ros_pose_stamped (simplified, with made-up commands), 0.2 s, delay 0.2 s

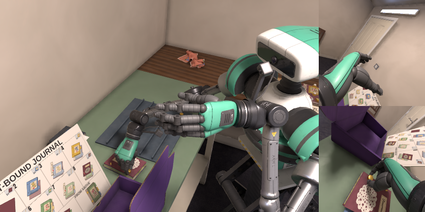R 518 -185 43, 0 -1 -100, 67 74 -1, 5, tips 14 33 124, 16 62 125, 6 44 66, -10 41 59, -21 40 53. L 500 179 610, 73 -67 -11, -68 -70 -22, 96, tips 15 12 123, 21 -106 124, 4 -106 125, -13 -107 122, -28 -104 102. Base. Camera 708 705 979, -27 -79 -56, -96 28 6
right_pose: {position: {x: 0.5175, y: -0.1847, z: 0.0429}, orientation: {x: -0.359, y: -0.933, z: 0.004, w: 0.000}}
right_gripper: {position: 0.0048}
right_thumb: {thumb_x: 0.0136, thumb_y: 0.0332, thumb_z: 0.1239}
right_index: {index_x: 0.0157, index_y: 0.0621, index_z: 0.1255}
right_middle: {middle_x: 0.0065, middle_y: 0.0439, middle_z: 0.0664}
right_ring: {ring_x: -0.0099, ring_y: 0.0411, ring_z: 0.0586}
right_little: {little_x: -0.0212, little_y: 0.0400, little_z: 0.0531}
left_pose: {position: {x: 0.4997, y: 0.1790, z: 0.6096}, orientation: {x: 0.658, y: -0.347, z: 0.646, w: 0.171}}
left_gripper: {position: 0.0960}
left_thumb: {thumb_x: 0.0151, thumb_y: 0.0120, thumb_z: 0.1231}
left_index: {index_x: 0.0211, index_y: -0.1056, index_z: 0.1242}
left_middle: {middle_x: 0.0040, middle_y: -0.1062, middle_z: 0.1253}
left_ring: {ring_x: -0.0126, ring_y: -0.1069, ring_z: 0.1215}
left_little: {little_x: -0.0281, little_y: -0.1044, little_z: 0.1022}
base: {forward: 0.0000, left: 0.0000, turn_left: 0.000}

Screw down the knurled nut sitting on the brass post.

right_pose: {position: {x: 0.5174, y: -0.1816, z: 0.0406}, orientation: {x: -0.710, y: -0.704, z: 0.005, w: -0.001}}
right_gripper: {position: 0.0000}
right_thumb: {thumb_x: 0.0174, thumb_y: 0.0443, thumb_z: 0.1208}
right_index: {index_x: 0.0175, index_y: 0.0493, index_z: 0.1213}
right_middle: {middle_x: 0.0065, middle_y: 0.0439, middle_z: 0.0634}
right_ring: {ring_x: -0.0099, ring_y: 0.0421, ring_z: 0.0566}
right_little: {little_x: -0.0212, little_y: 0.0410, little_z: 0.0511}
base: {forward: -0.0001, left: 0.0000, turn_left: 0.000}
